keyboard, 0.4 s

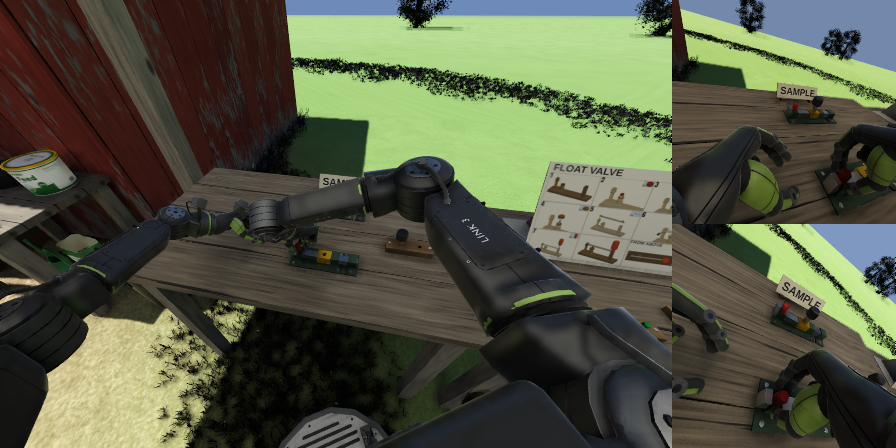R -107 491 429, -5 100 0, 49 2 87, 24, tips 14 27 124, 24 65 125, 5 65 125, -10 41 61, -22 40 55. L -214 480 467, 76 64 -15, -20 1 -98, 34, tips 15 -22 124, 24 -72 126, 6 -72 126, -10 -41 66, -21 -40 60. Base. Head -18 43. Camera 536, 0 68 73, 100 0 0

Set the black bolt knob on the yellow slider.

R> r19 x1 ring 0 0 2 little 0 0 2
